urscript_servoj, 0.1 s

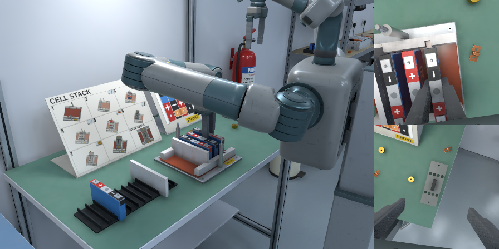R joints 145 66 -111 103 -61 113 -141, 454 -450 1228, 0 0 -100, 0 -100 0, 128. L joints 102 16 -102 122 -85 77 -84, 437 -2 924, 0 0 -100, -16 -99 0, 22. Torso joints 667. Base. Camera -142 1063 1510, 49 -77 -40, -84 -54 1
servoj([2.5288, 1.1478, -1.9410, 1.8038, -1.0732, 1.9783, -2.4546]) # right
rq_move(0) # right
servoj([1.7753, 0.2741, -1.7847, 2.1331, -1.4909, 1.3365, -1.4707]) # left
rq_move(212) # left
set_torso([0.667])
set_base([0.000, 0.000, 0.0000])

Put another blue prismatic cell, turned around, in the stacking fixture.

servoj([2.5301, 1.1472, -1.9404, 1.8026, -1.0723, 1.9797, -2.4546]) # right
servoj([1.7738, 0.2722, -1.7960, 2.1327, -1.4995, 1.3257, -1.4696]) # left
rq_move(255) # left
set_torso([0.666])
set_base([0.000, 0.000, 0.0004])
